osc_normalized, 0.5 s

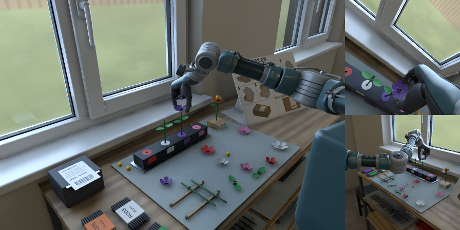R 693 -18 971, 0 0 -100, 96 29 0, 26, tips 15 18 124, 15 75 125, 7 44 66, -10 41 59, -21 40 54. Base. Camera -43 375 1329, 82 -40 -42, -45 -89 -3

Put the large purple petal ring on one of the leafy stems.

[0.008, -0.001, -0.123, -0.012, -0.008, 0.014, 0.77, 0.000, 0.000, 0.000, 0.000, 0.000, 0.000, 0.000, 0.000, 0.000, 0.000, 0.000, 0.000, 0.000, 0.000, 0.000, 0.000, 0.000, 0.000]
